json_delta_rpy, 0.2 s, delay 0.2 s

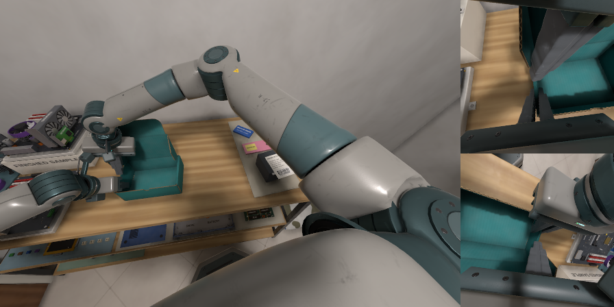R 597 229 106, 11 31 -95, 8 95 32, 0. L 568 245 45, 47 -13 -87, -27 -96 0, 9. Base. Head -24 50. Camera 126 -29 606, 58 -26 -77, -40 -92 0

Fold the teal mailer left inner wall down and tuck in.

{"right": {"position": {"x": -0.3, "y": -0.2, "z": -2.4}}, "left": {"grip": 0.06}}
